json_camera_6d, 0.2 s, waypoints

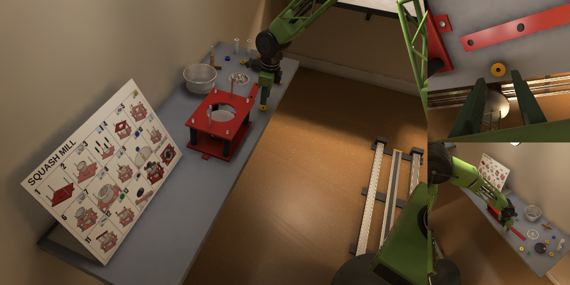R 188 -157 1273, -2 70 72, 34 -67 66, 39. Base. Camera 855, 1 -70 -72
{"arm": {"position": [0.188, -0.157, 1.273], "rotation": [-0.940, -0.255, 0.228, 0.342, -0.669, 0.660], "gripper": 0.039}, "base": [0.000, 0.000, 0.000]}

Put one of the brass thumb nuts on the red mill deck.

{"arm": {"position": [0.187, -0.149, 1.281], "rotation": [-0.939, -0.253, 0.231, 0.343, -0.673, 0.655], "gripper": 0.039}, "base": [0.000, 0.000, 0.000]}
